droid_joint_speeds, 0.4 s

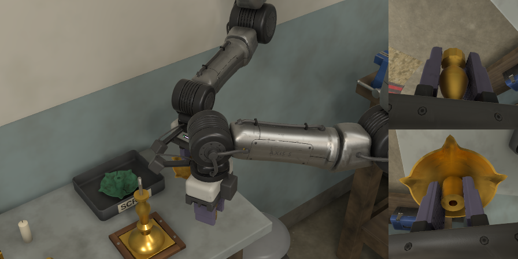R joints -13 2 -26 102 -4 -88 9, 274 -88 988, 2 0 -100, 29 -96 0, 25. L joints 5 8 -29 101 10 -101 149, 381 112 1058, 0 0 -100, -88 -47 0, 29. Torso joints 708. Base. Camera 792 653 1769, -46 -65 -61, -81 59 -2

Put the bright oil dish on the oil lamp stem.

[0.35, -0.09, 0.08, 0.18, 0.08, -0.54, -0.10, 1.00, 0.00, 0.00, 0.00, 0.00, 0.00, 0.00, 0.00, 1.00, 0.000, 0.000, 0.000, 0.000]
